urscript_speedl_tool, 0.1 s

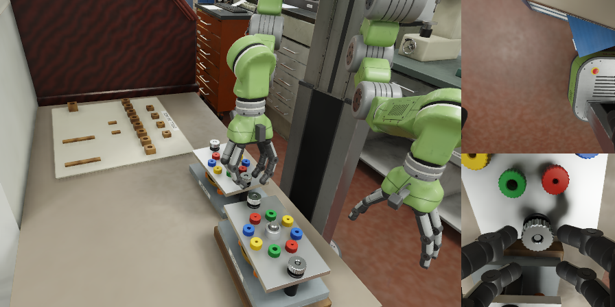R 71 421 572, 8 98 -17, 91 0 42, 33, tips 19 -25 147, 18 24 146, -18 24 147, -18 -24 146. L 351 447 448, 0 100 0, -64 0 77, 126, tips 18 74 147, 18 -74 147, -18 -74 147, -18 74 147. Base. Camera 520, 4 53 84, 100 -7 0

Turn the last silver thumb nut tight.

speedl(in_tool([0.000, 0.035, 0.002, -0.41, 0.01, -2.16]), a=5) # right
rq_move(190) # right
set_thumb([0.000, 0.000, 0.000]) # right
set_index([0.000, 0.000, 0.000]) # right
set_middle([0.000, 0.000, 0.000]) # right
set_ring([0.000, 0.000, 0.000]) # right
speedl(in_tool([0.000, 0.000, 0.000, 0.00, 0.00, 0.00]), a=5) # left
rq_move(0) # left
set_thumb([0.000, 0.000, 0.000]) # left
set_index([0.000, 0.000, 0.000]) # left
set_middle([0.000, 0.000, 0.000]) # left
set_ring([0.000, 0.000, 0.000]) # left
set_base([0.000, 0.000, 0.00])
